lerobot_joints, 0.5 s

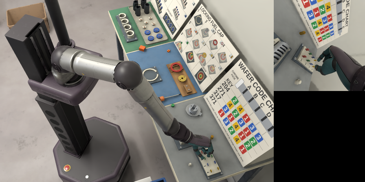R joints 11 71 10 82 -9 -29 -49, 731 -28 70, 46 -38 -80, 78 61 17, 5, tips 15 32 124, 16 61 125, 7 44 74, -10 40 66, -22 39 59. Torso joints 805. Base. Camera 674 -592 1275, -25 53 -81, 92 40 -3
{"j1.pos": 10.6, "j2.pos": 70.8, "j3.pos": 10.0, "j4.pos": 82.0, "j5.pos": -9.5, "j6.pos": -28.7, "j7.pos": -49.0, "grip.pos": 5, "thumb_x.pos": 14.7, "thumb_y.pos": 32.2, "thumb_z.pos": 124.2, "index_x.pos": 15.6, "index_y.pos": 60.8, "index_z.pos": 125.2, "middle_x.pos": 6.7, "middle_y.pos": 43.9, "middle_z.pos": 73.9, "ring_x.pos": -9.8, "ring_y.pos": 40.2, "ring_z.pos": 65.9, "little_x.pos": -21.7, "little_y.pos": 39.2, "little_z.pos": 59.3, "t1.pos": 804.9, "forward.pos": 0.0, "left.pos": 0.0, "turn_left.pos": 0.0}

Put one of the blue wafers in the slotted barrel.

{"j1.pos": 12.0, "j2.pos": 78.5, "j3.pos": 11.1, "j4.pos": 72.2, "j5.pos": -13.3, "j6.pos": -26.5, "j7.pos": -47.9, "grip.pos": 6, "thumb_x.pos": 14.7, "thumb_y.pos": 32.0, "thumb_z.pos": 124.2, "index_x.pos": 15.5, "index_y.pos": 61.1, "index_z.pos": 125.2, "middle_x.pos": 6.7, "middle_y.pos": 43.8, "middle_z.pos": 73.9, "ring_x.pos": -9.9, "ring_y.pos": 40.0, "ring_z.pos": 65.3, "little_x.pos": -21.4, "little_y.pos": 39.3, "little_z.pos": 58.5, "t1.pos": 804.4, "forward.pos": -0.2, "left.pos": 0.1, "turn_left.pos": 0.0}
